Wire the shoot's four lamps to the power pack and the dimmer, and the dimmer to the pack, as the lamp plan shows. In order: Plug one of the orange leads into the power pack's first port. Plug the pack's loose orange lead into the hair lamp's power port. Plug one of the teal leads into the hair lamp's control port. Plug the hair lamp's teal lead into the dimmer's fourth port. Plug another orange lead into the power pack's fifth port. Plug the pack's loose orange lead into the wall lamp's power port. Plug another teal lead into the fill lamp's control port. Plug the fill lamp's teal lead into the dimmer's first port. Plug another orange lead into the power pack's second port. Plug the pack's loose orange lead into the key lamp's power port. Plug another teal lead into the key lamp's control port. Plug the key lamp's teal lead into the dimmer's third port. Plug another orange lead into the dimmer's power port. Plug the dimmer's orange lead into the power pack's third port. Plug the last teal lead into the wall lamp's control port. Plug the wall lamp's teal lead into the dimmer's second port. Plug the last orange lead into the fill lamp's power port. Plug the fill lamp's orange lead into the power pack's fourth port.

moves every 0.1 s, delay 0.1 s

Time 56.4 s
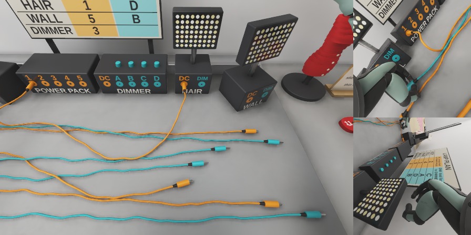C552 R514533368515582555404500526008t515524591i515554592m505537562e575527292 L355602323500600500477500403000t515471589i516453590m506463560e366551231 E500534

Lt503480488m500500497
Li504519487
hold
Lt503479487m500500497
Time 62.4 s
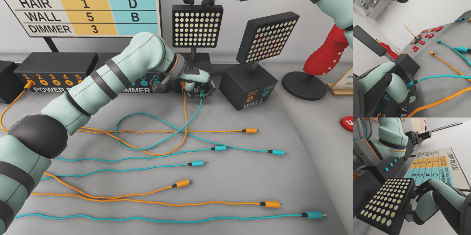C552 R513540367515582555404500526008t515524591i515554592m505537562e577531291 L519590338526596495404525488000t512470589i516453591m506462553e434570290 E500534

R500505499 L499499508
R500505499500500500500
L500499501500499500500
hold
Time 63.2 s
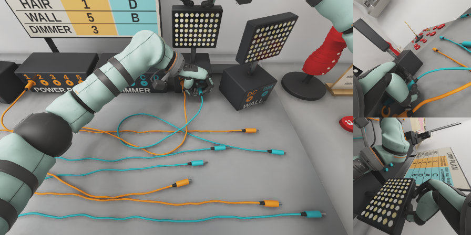C552 R513540367515582555404499527008t513525590i515554591m505537562e577532292 L519591342526596496404525487000t516471590i516453592m506462553e436570291 E500534

Rt503500501i500501502 L503497504502500500500
L503498504503501500500
Rt504500501 L501499505504501500500
L500499505505501500500
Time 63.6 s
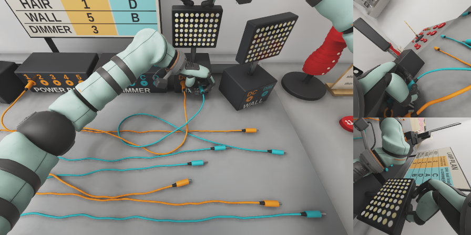C552 R513540367515582555404499527008t513525590i515554591m505537562e577532292 L520591344526597497404525488000t516471590i516453592m506462553e438569292 E500534

L499499503504501500500t502479487
Rt504499501i500501502
hold
hold
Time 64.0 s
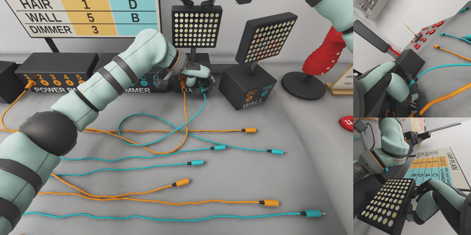C552 R513540368515582556404499527008t514525590i515554591m505537562e577532293 L521591345526597502404526491000t518470590i516453592m506462553e439569292 E500534

L500498498
L501497495
L501497496t500479487i505520483
Rt504499502 L500498498
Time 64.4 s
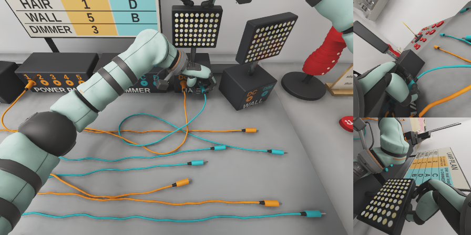C552 R513540367514582555404499527008t514524590i515554591m505537562e577532292 L521591344526597502404526491000t517470590i516453592m506462553e438569292 E500534

hold
hold
hold
hold
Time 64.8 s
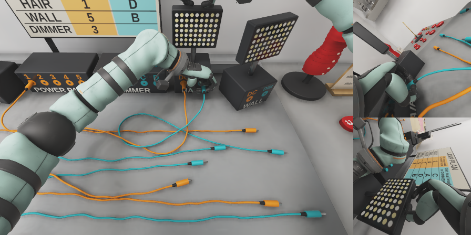C552 R513540367515582555404499527008t514524590i515554591m505537562e577532292 L521591343526597502404526491000t513470590i515453592m506462553e438569292 E500534

Ri500502502 L500500500
hold
L499499500
hold
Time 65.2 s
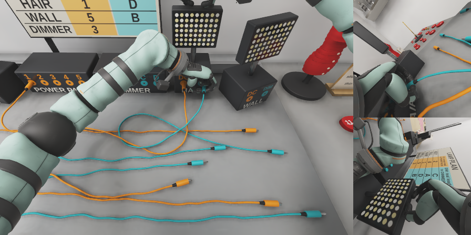C552 R513540367515582555404499527008t514525590i515554592m505537562e577532292 L522591343526597502404526491000t512470589i515453592m506462553e438569292 E500534

hold
Rt504499502i500503502 L498500499
Ri499503502 L496502498
L496501499498499500500
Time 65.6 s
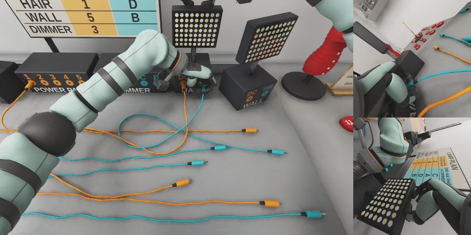C552 R513540367515582555404499527008t514525590i515554592m505537562e577532292 L521591343526597502404526491000t511470589i516453592m506462553e438570292 E500534

L497500501496499500500
L499499503495499500500
L500498504495498500500
hold
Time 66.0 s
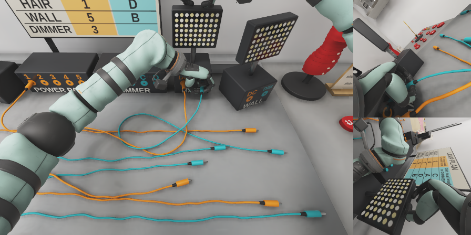C552 R513540367515582555404499527008t514525590i515554592m505537562e577532292 L520592344526597497404525489000t511470589i516453592m506462553e438569292 E500534

Rt504498502 L499498503
hold
hold
L499499500
